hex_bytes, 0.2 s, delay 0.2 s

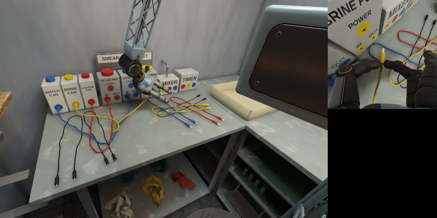R -46 455 820, 33 80 51, 91 -12 -40, 7, tips 0 -17 158, 30 112 166, 0 13 161, -30 112 166. Camera 1332, 4 56 83, 100 -7 0

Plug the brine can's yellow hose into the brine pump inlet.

7F17D482D963832604FFF80080D7F58008008008007E57F3800800800
